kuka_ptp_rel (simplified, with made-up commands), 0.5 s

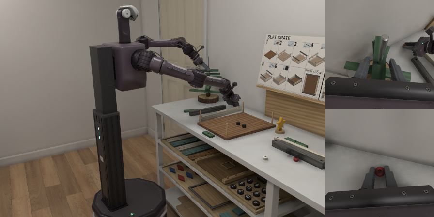R joints 64 34 -78 52 -28 -10 -100, 771 -249 18, 69 17 -71, 23 -97 0, 21. L joints 99 22 -97 68 -44 3 -80, 731 7 250, 54 -46 -71, -65 -76 0, 44. Torso joints 728. Base. Camera -772 -1691 668, 51 80 -30, 83 -55 -4

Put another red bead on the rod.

R: PTP_REL {A1 6.48, A2 4.81, A3 2.66, A4 11.15, A5 -10.41, A6 -3.90, A7 3.73}
R: GRIP(0.0)
L: PTP_REL {A1 4.59, A2 12.55, A3 2.84, A4 15.23, A5 -5.45, A6 0.18, A7 2.03}
